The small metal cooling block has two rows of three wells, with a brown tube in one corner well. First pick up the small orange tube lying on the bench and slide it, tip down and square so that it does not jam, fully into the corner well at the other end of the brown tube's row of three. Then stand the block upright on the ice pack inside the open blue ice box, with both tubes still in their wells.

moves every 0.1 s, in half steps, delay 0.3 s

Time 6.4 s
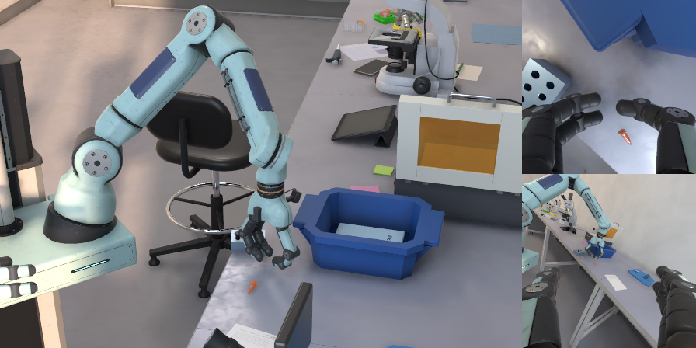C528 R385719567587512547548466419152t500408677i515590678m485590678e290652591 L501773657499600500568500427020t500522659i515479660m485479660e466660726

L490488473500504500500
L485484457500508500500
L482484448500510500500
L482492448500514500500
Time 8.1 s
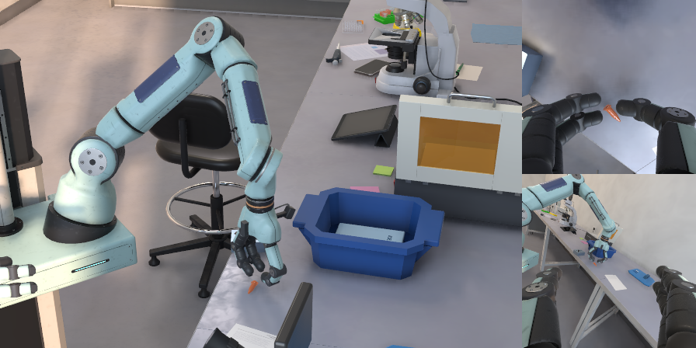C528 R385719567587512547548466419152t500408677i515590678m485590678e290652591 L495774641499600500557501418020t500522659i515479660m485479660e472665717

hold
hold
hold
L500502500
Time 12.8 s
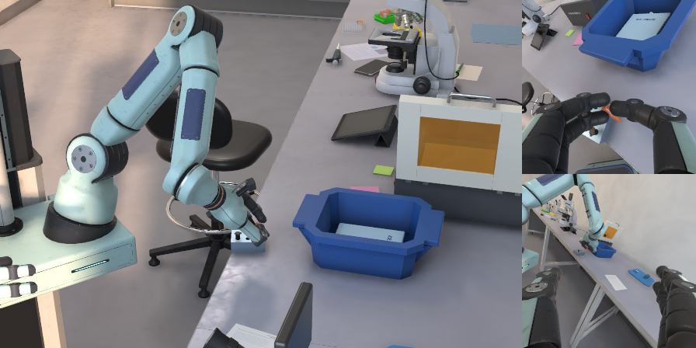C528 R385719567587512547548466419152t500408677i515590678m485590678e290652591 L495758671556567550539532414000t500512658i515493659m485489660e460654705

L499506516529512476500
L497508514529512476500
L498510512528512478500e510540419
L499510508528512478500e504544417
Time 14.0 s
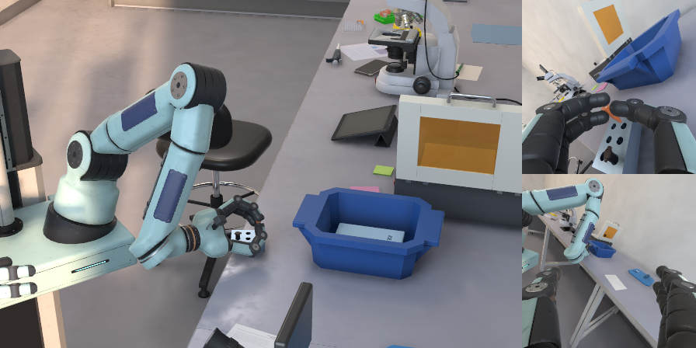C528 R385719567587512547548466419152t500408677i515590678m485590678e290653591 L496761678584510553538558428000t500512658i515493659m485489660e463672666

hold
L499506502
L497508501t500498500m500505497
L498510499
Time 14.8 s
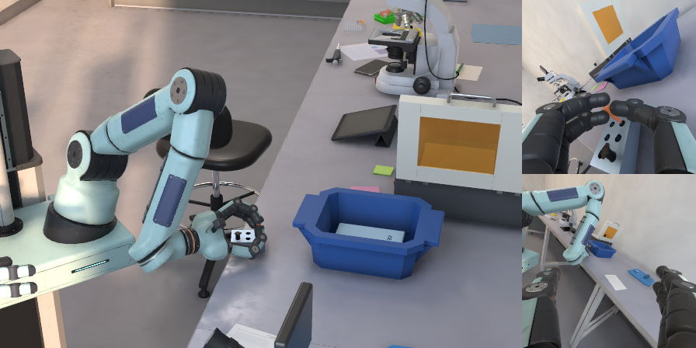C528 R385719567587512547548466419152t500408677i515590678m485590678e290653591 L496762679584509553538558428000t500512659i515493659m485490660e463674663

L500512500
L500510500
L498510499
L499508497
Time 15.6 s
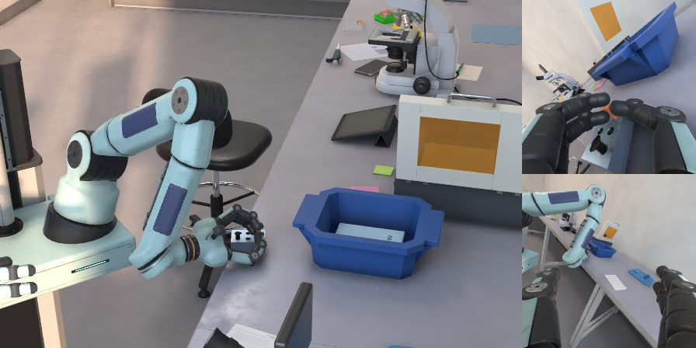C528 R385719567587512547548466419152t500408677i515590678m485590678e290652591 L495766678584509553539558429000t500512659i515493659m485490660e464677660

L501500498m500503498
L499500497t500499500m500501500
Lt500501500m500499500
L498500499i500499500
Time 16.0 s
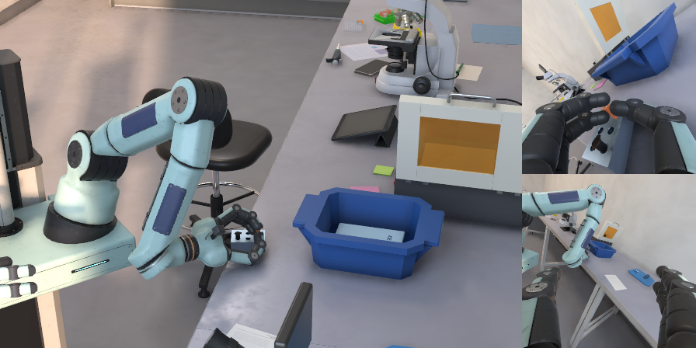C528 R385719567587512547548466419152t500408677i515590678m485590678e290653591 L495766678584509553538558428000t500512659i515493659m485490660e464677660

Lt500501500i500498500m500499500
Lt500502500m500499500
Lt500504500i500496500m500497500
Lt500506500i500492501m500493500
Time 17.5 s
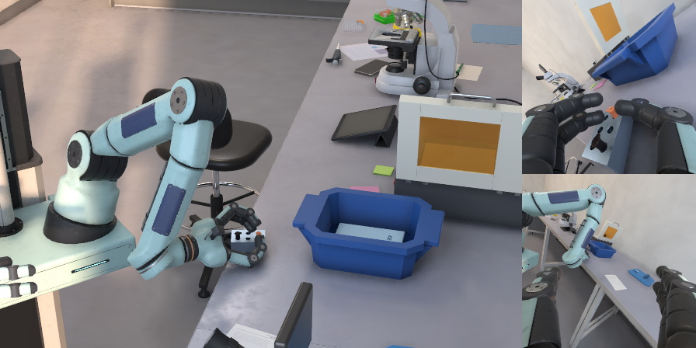C528 R385719567587512547548466419152t500408677i515590678m485590678e290653591 L495766678584509553538558428015t500520659i515482660m485482660e464677659

L494482506489502532500t500505500i500495500m500495500e515448614
L492484506489500534500t500508500i500492500m500492500
L492486506486500535500t500510500i500489500m500490500
L494490506486500535500t500511501i500488500m500489500
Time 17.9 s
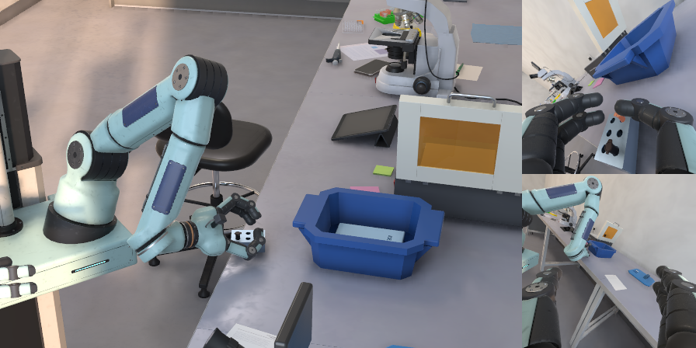C528 R385719567587512547548466419152t500408677i515590678m485590678e290653591 L494762678583521552531560426016t500520659i515482660m485482660e464668673

L494492506486500535500t500511503i500488503m500488503
L494494506488498536500t500512508i500488508m500489507e465458592
L494494506486498535500t500510512i500490513m500492511e460460584
L494496504484498535500t500511514i500493513m500488515e451462572
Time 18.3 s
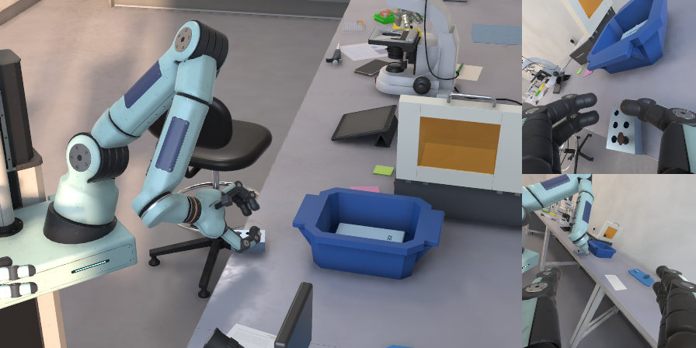C528 R385719567587512547548466419152t500408677i515590678m485590678e290653591 L492759680573549548514558420040t500532660i515469660m485470661e461655701

L494498504484496535500t500511510i500495508m500489511
L494500504484496537500t500511505i500489505m500488506
L497500503480494534500t500511501i500486503m500489501
L496500505479494531500t500509500i500487502m500490500
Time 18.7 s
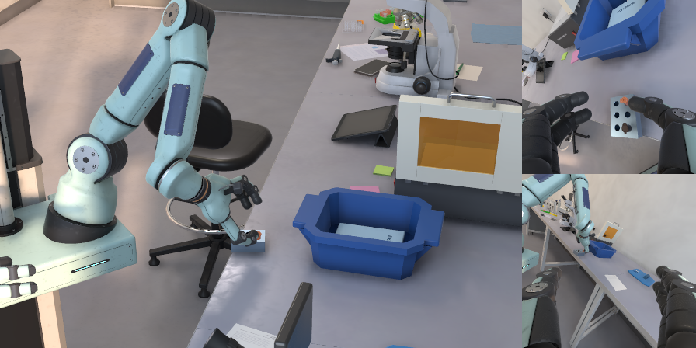C528 R385719567587512548548466419152t500408677i515590678m485590678e290652591 L491759681559568544503553415065t500545672i515457673m485458672e455649713

L496502505475492530500
L497504503472492527500
L499504504470492522500m500499500
L499506504468492519500
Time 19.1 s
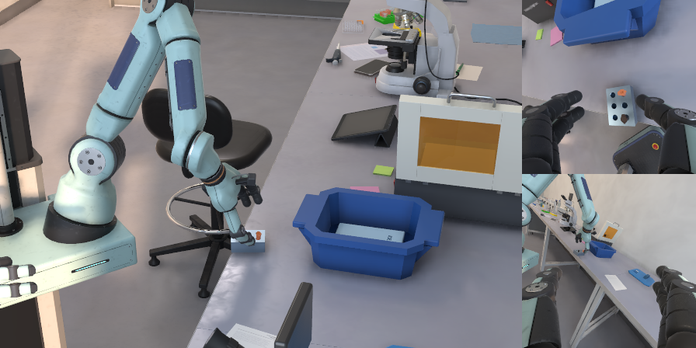C528 R385719567587512547548466419152t500408677i515590678m485590678e290653591 L489760682539585536495541409092t500559677i515444678m485444678e442643721

L499506502468492515500
L501506503470494509500
L501504503477496507500
L501502503482498504500
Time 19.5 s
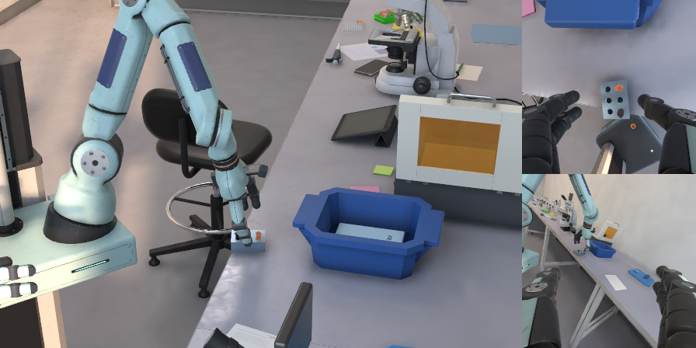C528 R385719567587512547548466419152t500408677i515590678m485590678e290652591 L488761682523596518496519402097t500561677i515441678m485441678e430638724

hold
hold
hold
L509504505
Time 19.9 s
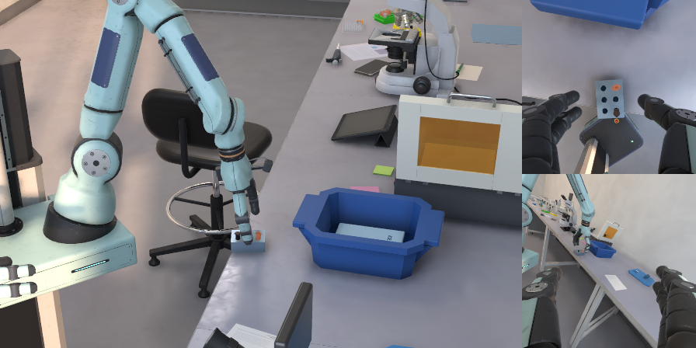C528 R385719567587512547548466419152t500408677i515590678m485590678e290652591 L488762682517598501499501400097t500561677i515441678m485441678e424636724

L519508513
L529512520
L534514524
L530512523
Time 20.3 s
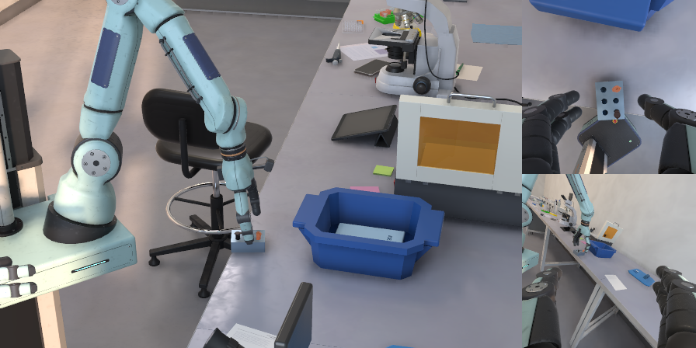C528 R385719567587512547548466419152t500408677i515590678m485590678e290652591 L489762682517599500499500400097t500561677i515441678m485441678e424636724

L525512521
L518508516
L510504514
L501502509
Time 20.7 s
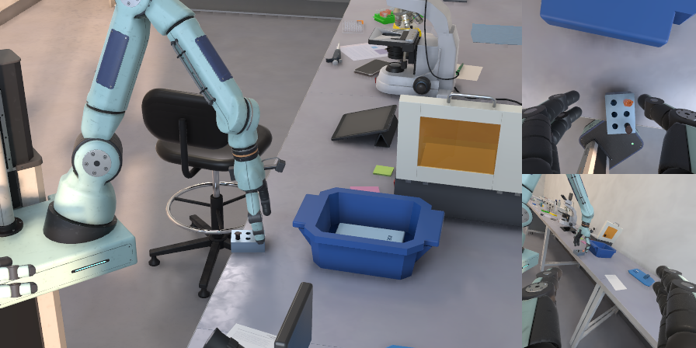C528 R385719567587512547548466419152t500408677i515590678m485590678e290652591 L496765687517599500499500400097t500561677i515441678m485441678e429638725

L496500507
L494500506
hold
L499500504
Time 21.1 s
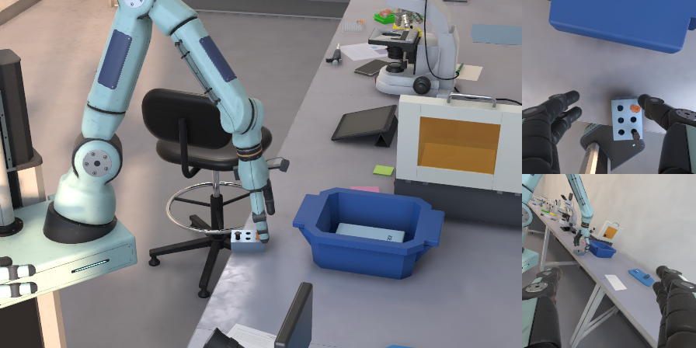C528 R385719567587512547548466419152t500408677i515590678m485590678e290652591 L497766690517599500499500400097t500561677i515441678m485441678e430638726

L499500502
hold
hold
L501500498
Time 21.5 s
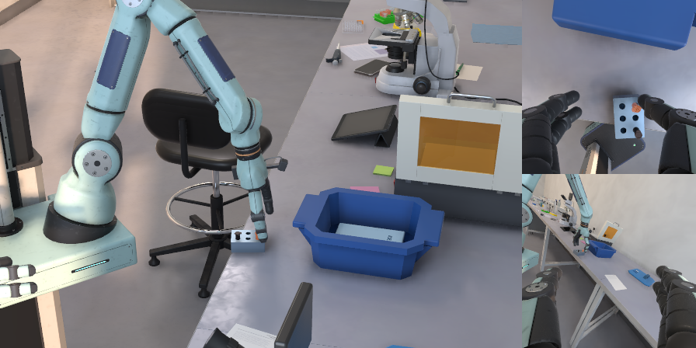C528 R385719567587512547548466419152t500408677i515590678m485590678e290652591 L497766691517599500499500400097t500561677i515441678m485441678e429638726

L502498494
L497496489
L487492481
L475488473
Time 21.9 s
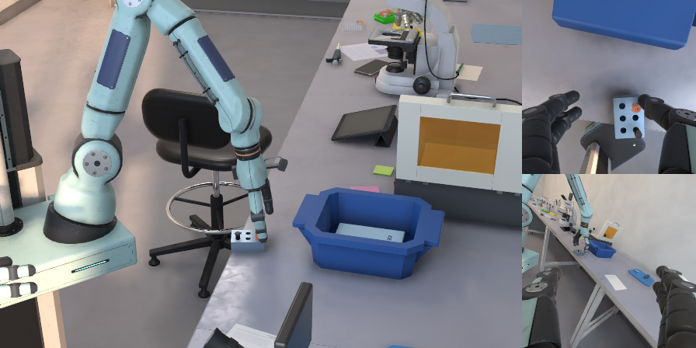C528 R385719567587512547548466419152t500408677i515590678m485590678e290652591 L497766690517599500499500400097t500561677i515441678m485441678e429638726

L466484468
L465484472
L468486477
L482492485
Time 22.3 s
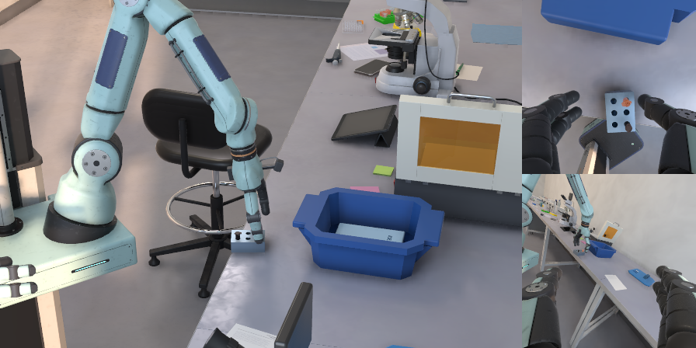C528 R385719567587512547548466419152t500408677i515590678m485590678e290652591 L492764685517598500499500400097t500561677i515441678m485441678e427637725

hold
hold
hold
L504502489
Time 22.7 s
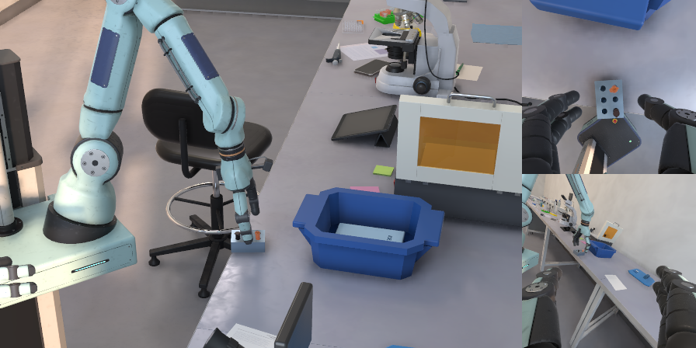C528 R385719567587512547548466419152t500408677i515590678m485590678e290652591 L488762682517598500499500400097t500561677i515441678m485441678e424636725

L508506475
L513510462
L515510454
L515510456
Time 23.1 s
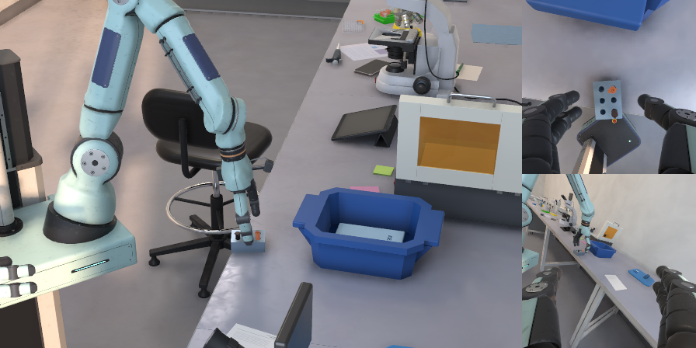C528 R385719567587512547548466419152t500408677i515590678m485590678e290652591 L489762679517599500499500400097t500561677i515441678m485441678e427637725

L514508465
L509506473
L508504482
L506502489
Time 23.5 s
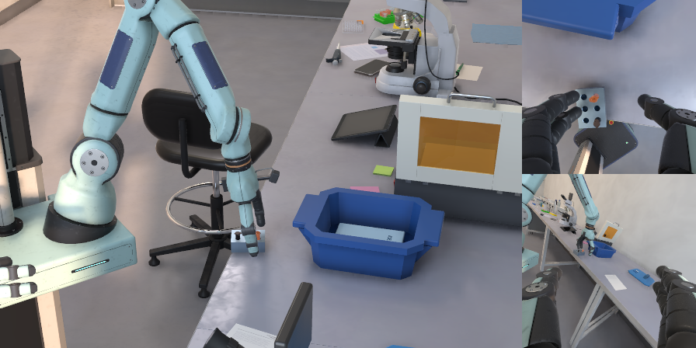C528 R385719567587512547548466419152t500408677i515590678m485590678e290652591 L492764672517599500499501400097t500561677i515441678m485441678e434640724

L504500493
L504500495
L503500497
L503500499
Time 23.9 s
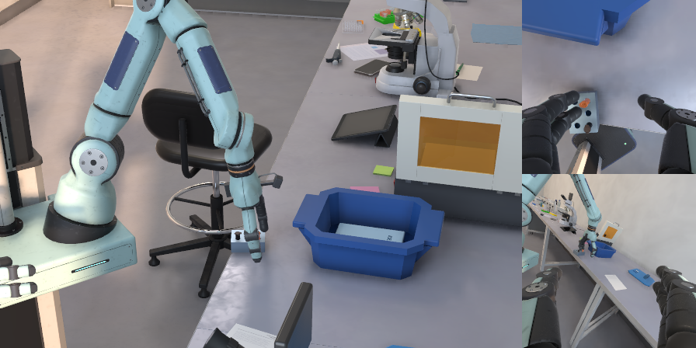C528 R385719567587512547548466419152t500408677i515590678m485590678e290652591 L493765668517599500499500400097t500561677i515441678m485441678e439642724

hold
hold
hold
L499500502
L496498505
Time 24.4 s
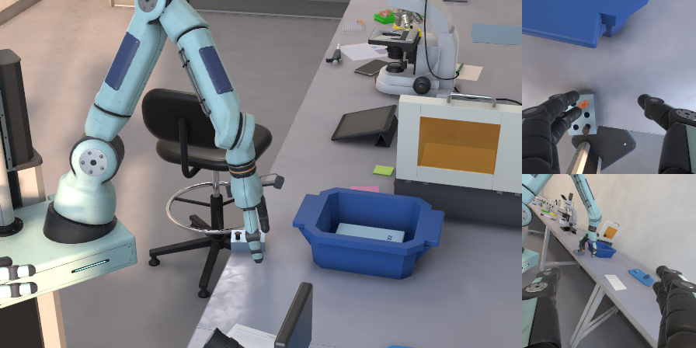C528 R385719567587512547548466419152t500408677i515590678m485590678e290652591 L494765667517599500499500400097t500561677i515441678m485441678e440642724

L492498510
L492496516
L490494524
L487494534
L484490543
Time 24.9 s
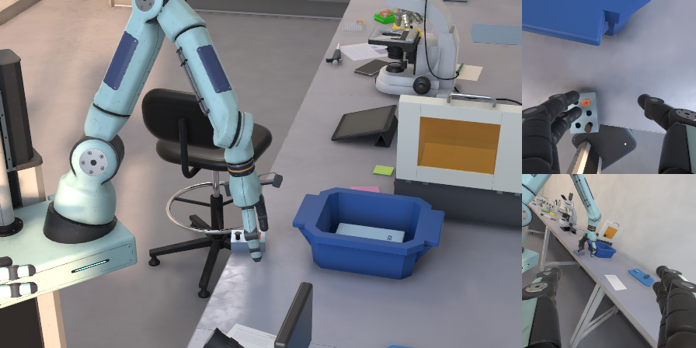C528 R385719567587512547548466419152t500408677i515590678m485590678e290652591 L493765669517598500499500400097t500561677i515441678m485441678e438641724

L484488547
L486490542e449482496
L490492530500500500500
L495496515
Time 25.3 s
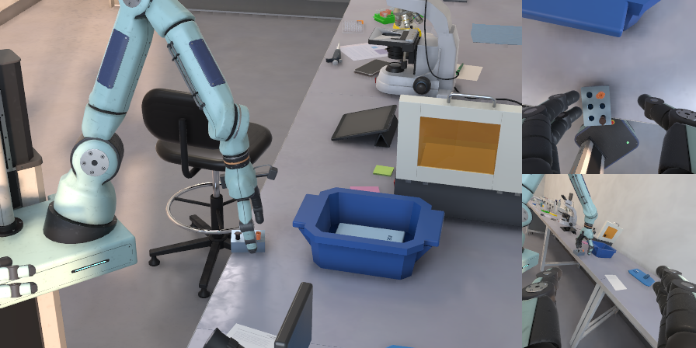C528 R385719567587512547548466419152t500408677i515590678m485590678e290652591 L490763676517598500499500400097t500561677i515441678m485441678e431638725

hold
hold
L500500500
hold
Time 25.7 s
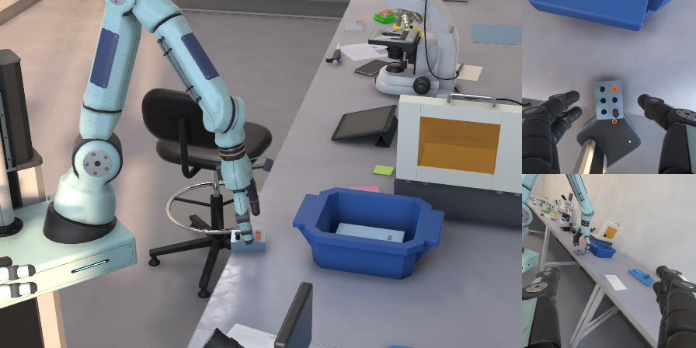C528 R385719567587512547548466419152t500408677i515590678m485590678e290652591 L488762682518598499499500400097t500561677i515441678m485441678e423636724

Lt500505501i500495501m500495501
Lt500513502i500485502m500486502
Lt500523502i500476501m500481502
Lt500524499i500476499m500475499
Lt500515499i500483498
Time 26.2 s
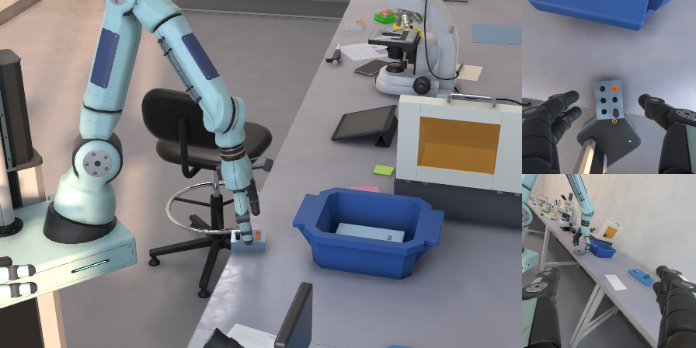C528 R385719567587512547548466419152t500408677i515590678m485590678e290652591 L488762682517598500499500400109t500566678i515435680m485435679e423636724

Lt500509498i500492498
Lt500506498m500497499
Lt500503499
Lt500499500i500501500m500501500
